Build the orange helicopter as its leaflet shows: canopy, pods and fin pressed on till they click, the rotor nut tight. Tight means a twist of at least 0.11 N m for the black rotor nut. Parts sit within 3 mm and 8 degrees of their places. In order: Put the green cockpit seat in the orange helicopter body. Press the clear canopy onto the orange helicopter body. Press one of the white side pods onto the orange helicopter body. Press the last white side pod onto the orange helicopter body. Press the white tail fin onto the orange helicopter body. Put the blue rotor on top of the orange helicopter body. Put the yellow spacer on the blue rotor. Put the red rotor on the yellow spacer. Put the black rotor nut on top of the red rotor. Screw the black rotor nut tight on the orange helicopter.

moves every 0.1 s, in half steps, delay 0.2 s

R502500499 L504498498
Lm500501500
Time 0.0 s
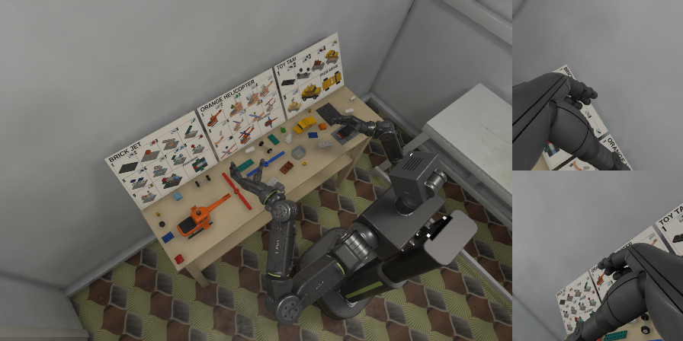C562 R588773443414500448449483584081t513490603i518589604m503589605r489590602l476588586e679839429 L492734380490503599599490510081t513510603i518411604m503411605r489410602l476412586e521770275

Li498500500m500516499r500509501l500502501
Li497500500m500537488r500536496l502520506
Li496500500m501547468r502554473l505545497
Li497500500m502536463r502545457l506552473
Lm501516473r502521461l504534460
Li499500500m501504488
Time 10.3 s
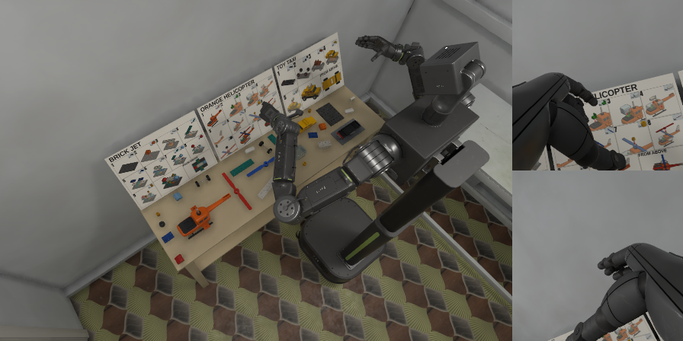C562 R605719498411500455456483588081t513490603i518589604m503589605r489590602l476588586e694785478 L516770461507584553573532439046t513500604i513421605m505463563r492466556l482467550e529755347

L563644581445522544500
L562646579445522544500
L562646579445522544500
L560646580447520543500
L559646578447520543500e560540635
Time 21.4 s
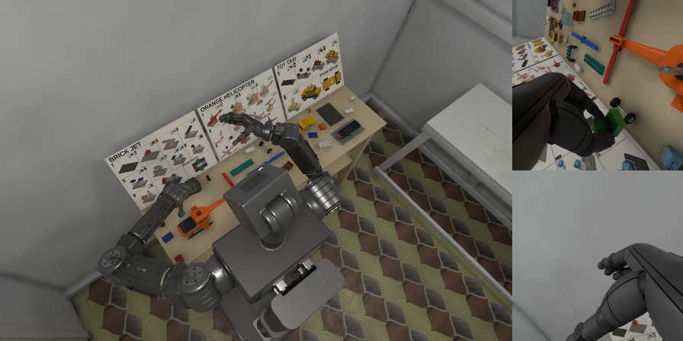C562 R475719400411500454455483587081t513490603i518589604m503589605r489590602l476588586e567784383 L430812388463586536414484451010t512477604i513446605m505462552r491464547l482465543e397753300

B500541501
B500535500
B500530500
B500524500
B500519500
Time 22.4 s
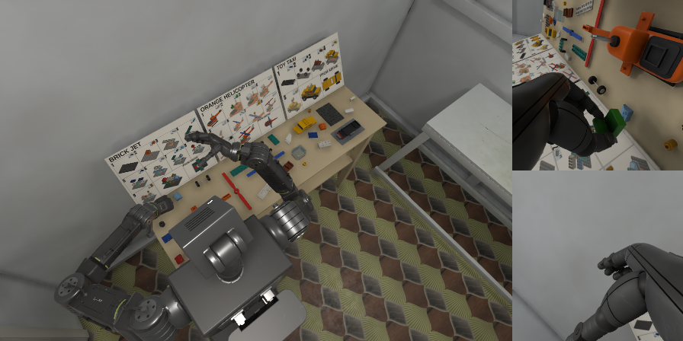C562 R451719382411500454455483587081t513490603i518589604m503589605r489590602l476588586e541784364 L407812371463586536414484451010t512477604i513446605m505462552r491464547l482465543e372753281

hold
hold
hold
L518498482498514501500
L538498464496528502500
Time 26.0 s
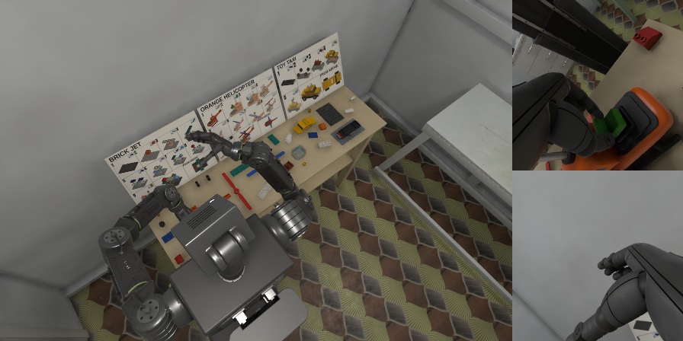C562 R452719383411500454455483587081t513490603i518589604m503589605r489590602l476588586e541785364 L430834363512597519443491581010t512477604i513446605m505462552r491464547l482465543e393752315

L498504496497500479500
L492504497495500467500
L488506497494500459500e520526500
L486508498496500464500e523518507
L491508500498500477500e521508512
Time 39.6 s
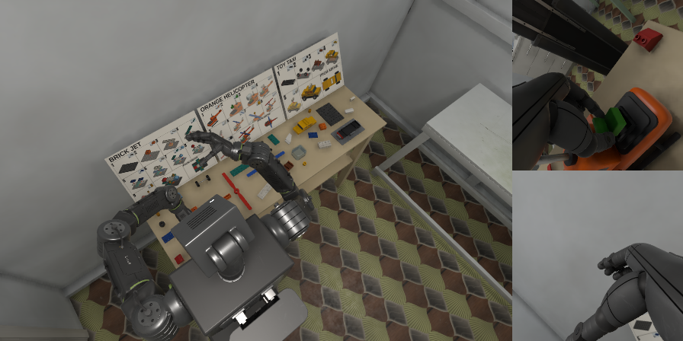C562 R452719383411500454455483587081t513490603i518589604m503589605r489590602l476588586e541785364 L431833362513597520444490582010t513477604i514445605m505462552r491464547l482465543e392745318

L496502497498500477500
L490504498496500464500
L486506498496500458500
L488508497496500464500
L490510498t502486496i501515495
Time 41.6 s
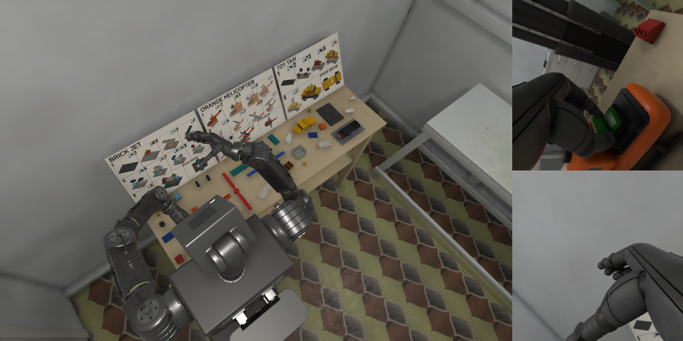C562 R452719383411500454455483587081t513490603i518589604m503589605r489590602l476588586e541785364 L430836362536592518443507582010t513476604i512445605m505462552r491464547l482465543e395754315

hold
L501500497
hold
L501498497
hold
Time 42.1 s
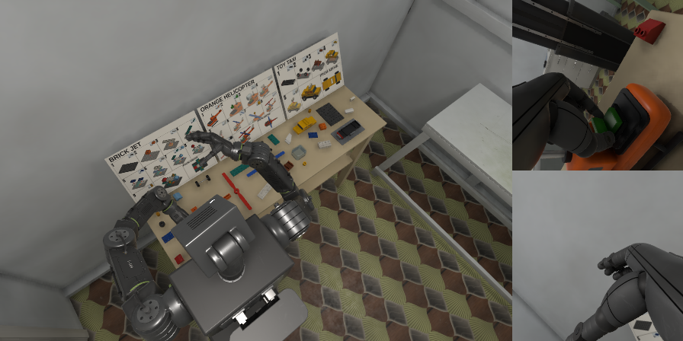C562 R452719383411500454455483587081t513490603i518589604m503589605r489590602l476588586e541785364 L430836362536592518443507582010t513476604i512445605m505462552r491464547l482465543e395754315

hold
Lt501487497
Lt500492498i501510497
Lt500498500i500502500
Lt500501500i500499500
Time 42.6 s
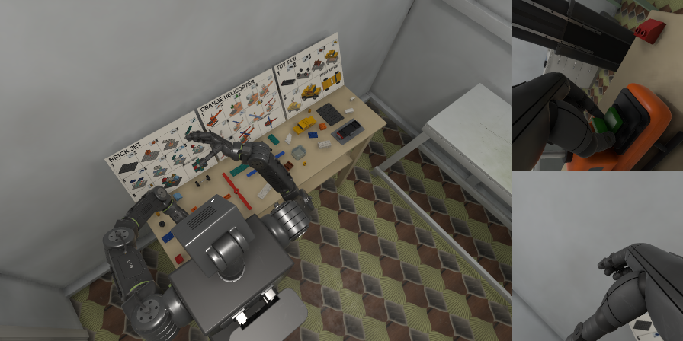C562 R452719383411500454455483587081t513490603i518589604m503589605r489590602l476588586e541785364 L430835362536592517443507582010t513476604i512445605m505462552r491464547l482465543e394754315

L499500498t500501500i500498500
Lt500502500i500498500
Lt500502500i500498500
Lt500507500i500493500m500501503r500500501l500500501
Lm500500505r500503503l501502503
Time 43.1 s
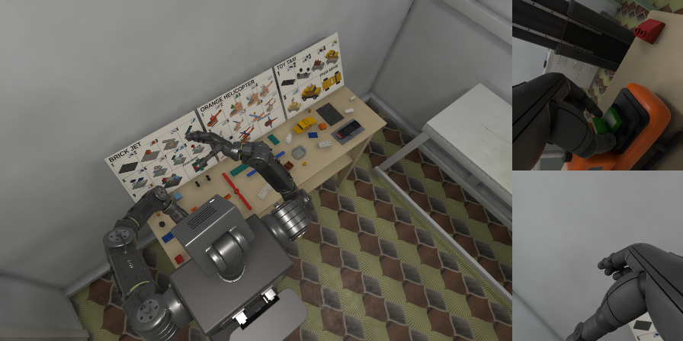C562 R452719383411500454455483587081t513490603i518589604m503589605r489590602l476588586e541785364 L430836362536592517443507582014t513478604i512442606m505462552r491464547l482465543e395754315

Lm500500505r500502505l500502505
Lt500503500m500500505r500501503l500501503
Lm500500504r500500502
Lm500501504r500500502l501500501
L500492496t500504500i500497500l501501502
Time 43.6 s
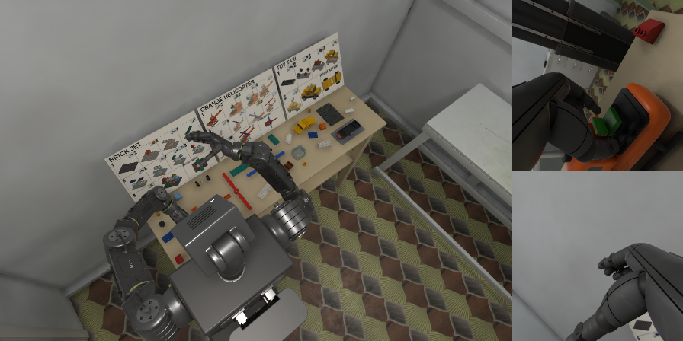C562 R452719383411500454455483587081t513490603i518589604m503589605r489590602l476588586e541785364 L430836362536592517443507582024t513485604i512435606m505463559r491466552l482467547e395754315

L497474495t500509500i500492500r500500502
L498448492t500514500i500486500m500500501r500500502
L504422485t500517500i500483500l500500501
L519416469t500517499i501484498e444444476
L544434439r500500501l500499501e443448469
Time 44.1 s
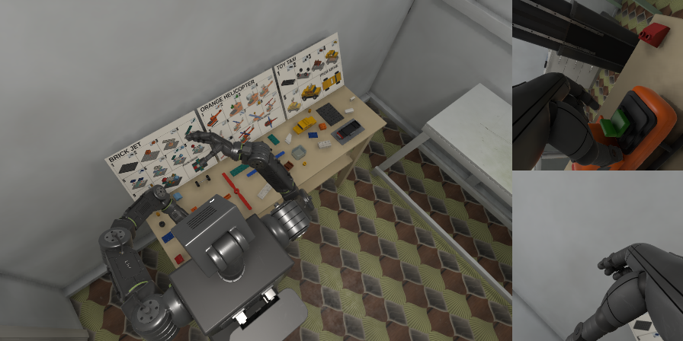C562 R452719383411500454455483587081t513490603i518589604m503589605r489590602l476588586e541785364 L430831361536592518443506582040t513496605i512424606m505464562r492466554l482468549e392752314

L564460412
L578482394
L578490394i500499500
L570496405e478496473
L553496426e484494481
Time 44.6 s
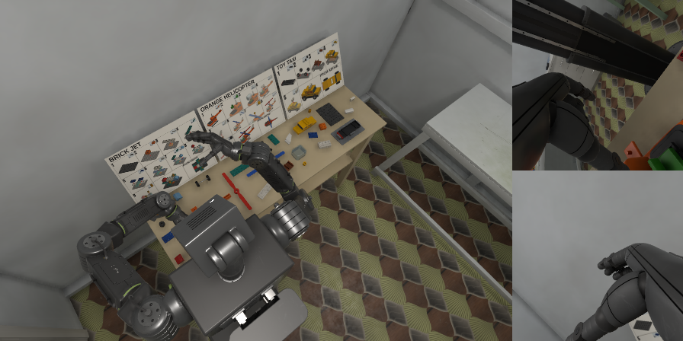C562 R452719383411500454455483587081t513490603i518589604m503589605r489590602l476588586e541785364 L439822349535592518443506582060t513510603i513412604m505464562r492466556l482467550e382744308

L535498452
hold
hold
hold
L500500496
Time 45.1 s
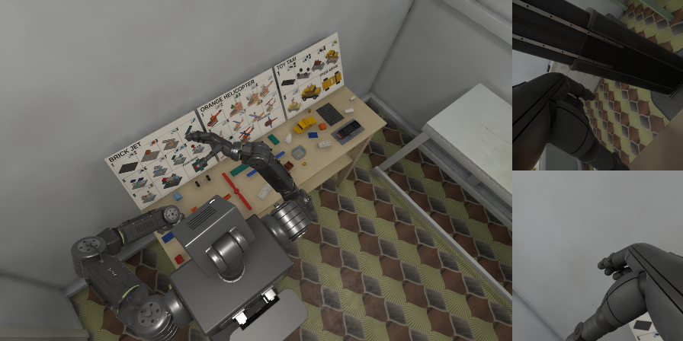C562 R452719383411500454455483587081t513490603i518589604m503589605r489590602l476588586e541785364 L447821338536592518443506582061t513510603i513411604m505464562r492466556l482467550e379743305

hold
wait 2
B500497500
B500490500
B500481500
B500472500
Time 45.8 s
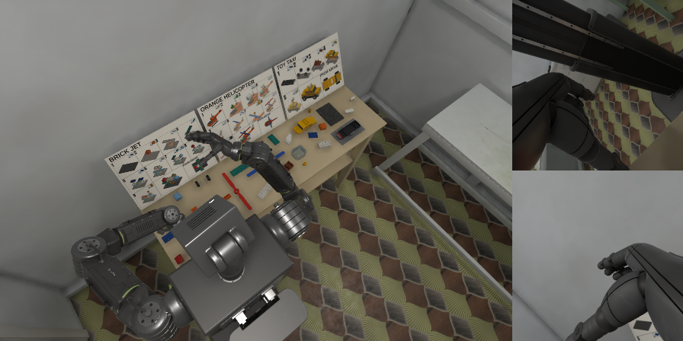C562 R452719383411500454455483587081t513490603i518589604m503589605r489590602l476588586e541785364 L448821338536592517443507582061t513510603i513411604m505464562r492466556l482467550e379743305

B501464499
B501457499
B500451499
B500446500
B501441500
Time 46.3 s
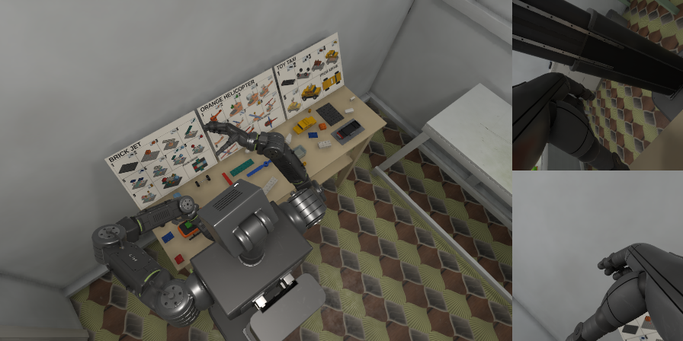C562 R466719394411500454455483588081t513490603i518589604m503589605r489590602l476588586e554785374 L462821349536592517444507582061t513510603i513411604m505464562r492466556l482467550e391743315

B501438499
B500435499
B500434499
B501434500
B501436499
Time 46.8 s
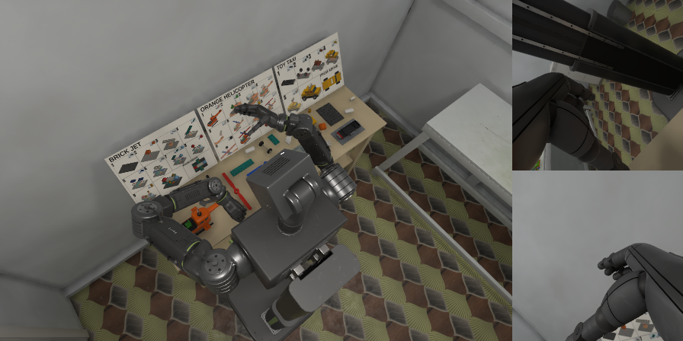C562 R492719414411500454455483588081t513490603i518589604m503589605r489590602l476588586e579785392 L487821368536592517444507582061t513510603i513411604m505464562r492466556l482467550e416743333

B501438499
B501442499
B501447500
B500453500
B500460500
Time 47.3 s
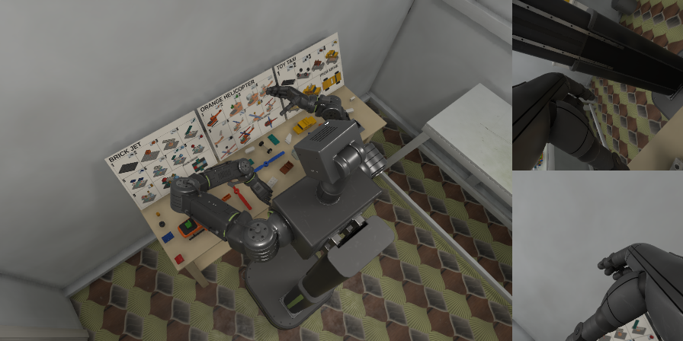C562 R518719434411500454455483588081t513490603i518589604m503589605r489590602l476588586e605785413 L514821389536592517444507583061t513510603i513411604m505464562r492466556l482467550e442743354

B500467499
B500475499
B500483500
hold
hold
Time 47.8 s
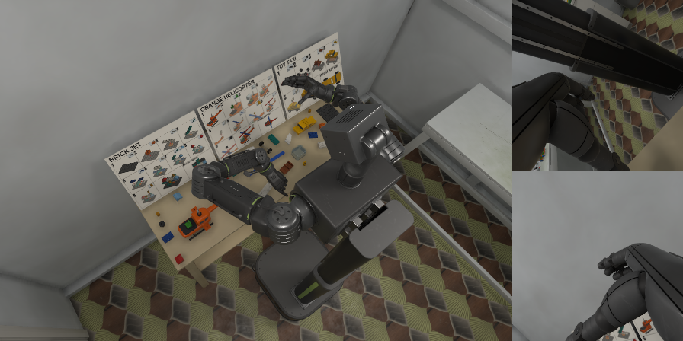C562 R533719445411500455455483588081t513490603i518589604m503589605r489590602l476588586e621785425 L528821399536592517444507583061t513510603i513411604m505464562r492466556l482467550e458743366

hold
hold
hold
hold
hold
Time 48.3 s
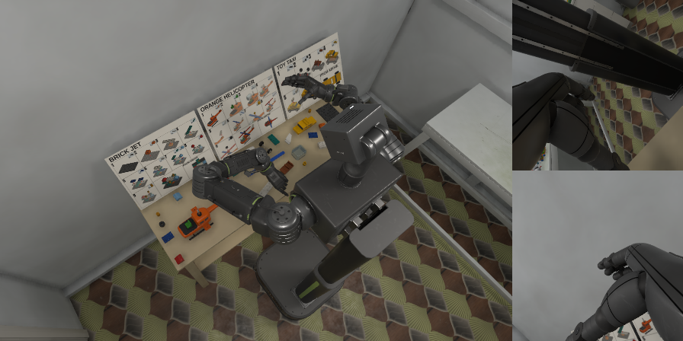C562 R532719445411500454455483588081t513490603i518589604m503589605r489590602l476588586e622785426 L528821399536592517444507583061t513510603i513411604m505464562r492466556l482467550e459743367

hold
hold
L510490471497488504500
L524482444494474507500
L539472413491456513500e468460471
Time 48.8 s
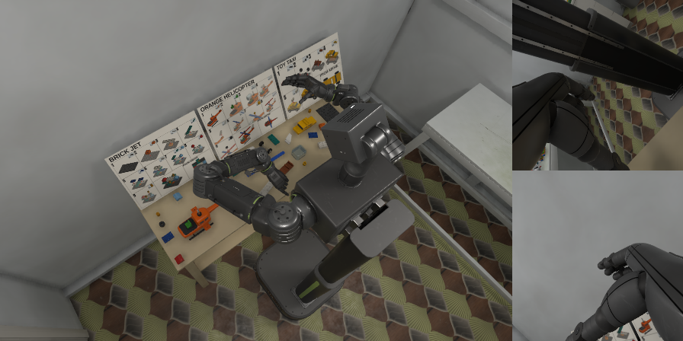C562 R533719445411500455455483588081t513490603i518589604m503589605r489590602l476588586e622785426 L529821400536592517444507583061t513510603i513411604m505464562r492466556l482467550e459743367

L548464400487442515500
L550464414484432517500e476454482
L548468442482426518500e486474489
L545476479482422518500e501488506
L541482507482420518500
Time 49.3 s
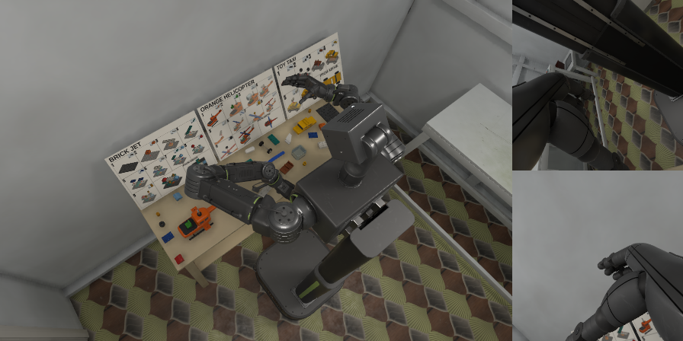C562 R533719445411500454455483588081t513490603i518589604m503589605r489590602l476588586e623785425 L535816385520596520420504560061t513510603i513411604m505464562r492466556l482467550e455736363

L538486529482420518500
L534490544482420518500
L532494553484420517500
L528498560483418515500
L526498565484416512500
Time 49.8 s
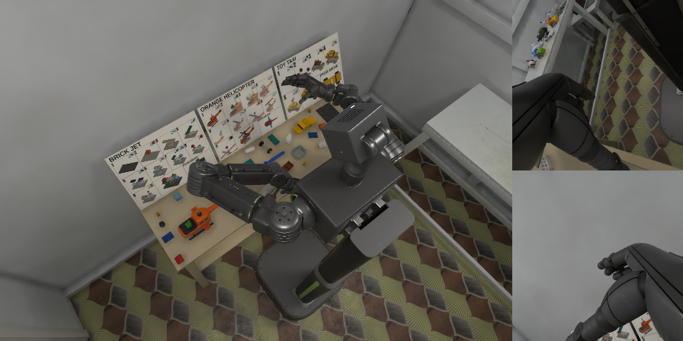C562 R533719445411500455455483588081t513490603i518589604m503589605r489590602l476588586e622785426 L542814388498599512401497512061t513510603i513411604m505464562r492466556l482467550e456736366

L523498567484416508500
L521498568486416502500
L520500566487416495500
L519500564489416490500
L517500563492418484500
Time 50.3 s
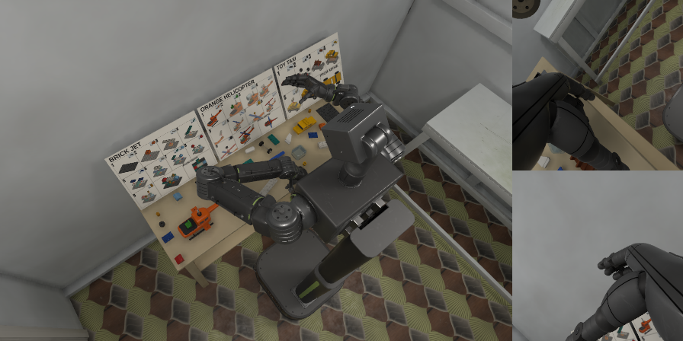C562 R533719445411500455455483588081t513490603i518589604m503589605r489590602l476588586e622785426 L546813400489599497409489460061t513510603i513411604m505464562r492466556l482467550e462747368

L516500561495418480500
L514502558497420475500
L513502556500422471500e526568466
L512502554502422468500e528568460
L511504552505422464500
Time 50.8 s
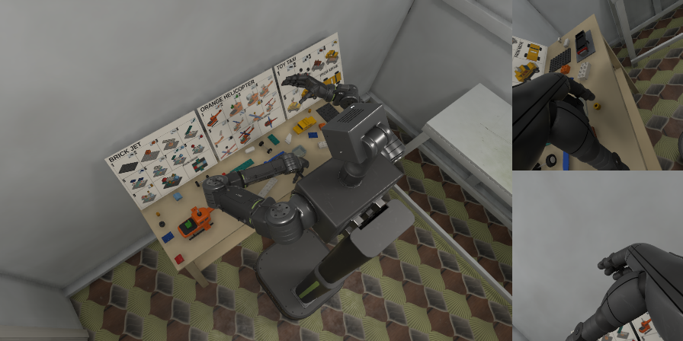C562 R533719445411500455455483588081t513490603i518589604m503589605r489590602l476588586e622785426 L550813412505599489441495419061t513510603i513411604m505464562r492466556l482467550e467760365

L510506553505424464500
L508510554507424463500
L506514555507424463500
L503520558507424463500
L497528563507424463500e576570460
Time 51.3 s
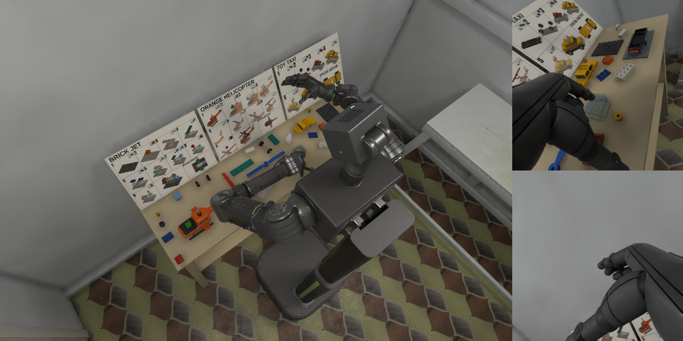C562 R533719445411500455455483588081t513490603i518589604m503589605r489590602l476588586e622785426 L554814423531595501488505401061t513510603i513411604m505464562r492466556l482467550e474773357

L489542574507424463500e577556475
L480558585507424463500e582548486
L471572593506428466500e587540496
L465580594505434469500e591534506
L465574581504446476500
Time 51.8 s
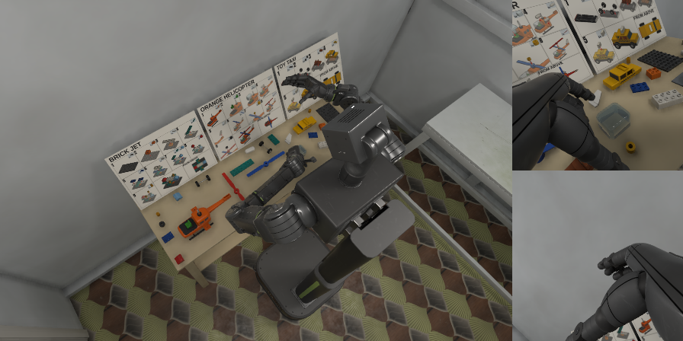C562 R533719445411500455455483588081t513490603i518589604m503589605r489590602l476588586e622785426 L553820439547585525538506408061t513510603i513411604m505464562r492466556l482467550e487785351

L471560560504460480500
L480540536504474489500
L488522517502486495500
L495510504
hold
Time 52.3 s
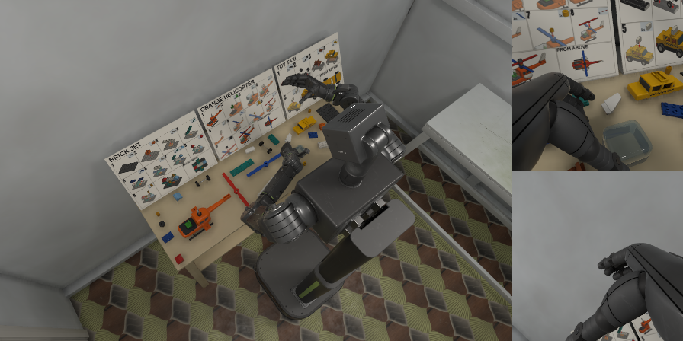C562 R533719446411500455455483588081t513490603i518589604m503589605r489590602l476588586e622785426 L548831453549576541564500423061t513510603i513411604m505464562r492466556l482467550e501790352

hold
hold
L511512504500502500500t500498501i500502501
L523526511498506501500t500496501i500505501
L533538518498508501500
L535542519498508501500t500497501e524488537
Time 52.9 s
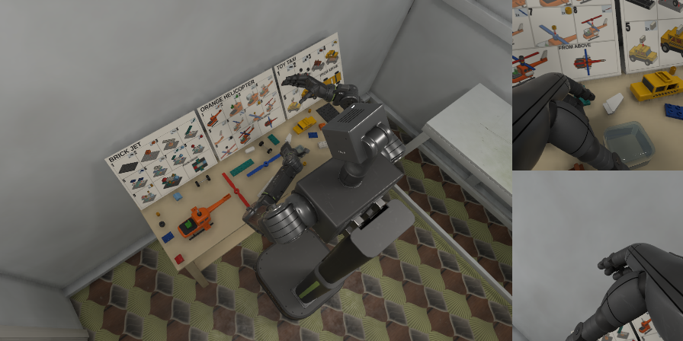C562 R533719445411500455455483588081t513490603i518589604m503589605r489590602l476588586e622785426 L548833454549576542565500424060t513510603i513411604m505464562r492466556l482467550e503790353

L529542515500506500500t500495501i500506501m500500499r500500499l500500499e518484538
L523540511500504500500t500501500i499500500m500499500r500499500l501500500e512482539
L515538508t500500499m500499500r500499500e514484533
L512534507m500500501r500500501e516488528
Lt500499500i500499500
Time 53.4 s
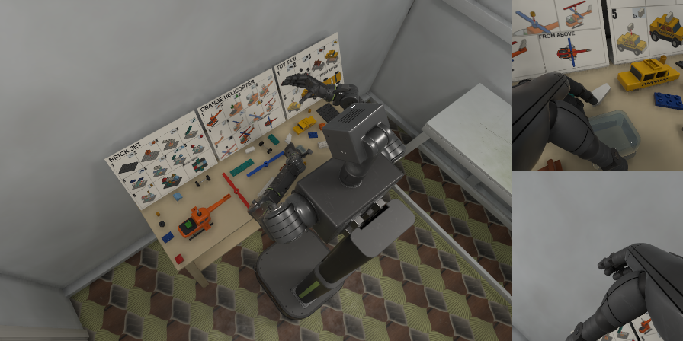C562 R533719446411500455455483588081t513490603i518589604m503589605r489590602l476588586e622785426 L554841457550577539562500421051t513504605i513419606m505463562r492466555l482467550e508788359

L504512500
hold
Lt500496500i500504500
Lt500495500i500506500m500500499
hold
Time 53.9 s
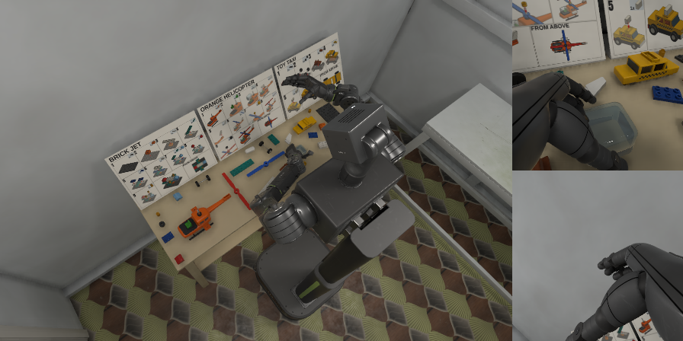C562 R533719445411500455455483588081t513490603i518589604m503589605r489590602l476588586e622785426 L555844459550577539561500421053t513505605i512416605m505463563r492466556l483467550e509787362

Lt500496500i500505500
Lt500496500i500505500
Lt500495500i500505500
Lt500496500i500505500
Lt500496500i500505500
Lt500497500i500505500
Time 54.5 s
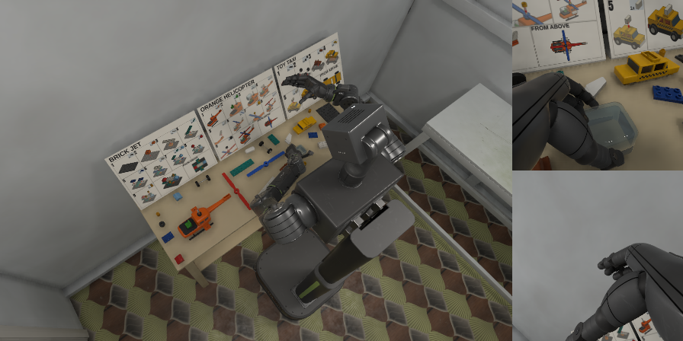C562 R533719445411500455455483588081t513490603i518589604m503589605r489590602l476588586e622785426 L555845459550577539561500421039t513496605i512427605m505463562r492466556l483467550e510787362

Lt500497500i500501500
L501504497t500501500i500502500r500500499
Lt500495500i501507500m500500499l500500499
Lt500488499i501513499m500500497r500500497l500500498
Lt501485499i502516498
Li501515498l500500498
Lt501484499i501517498m501500497r500500498l500500498
Li501516498r500500498
L499498498t500483498m501500497r500500498l501500498
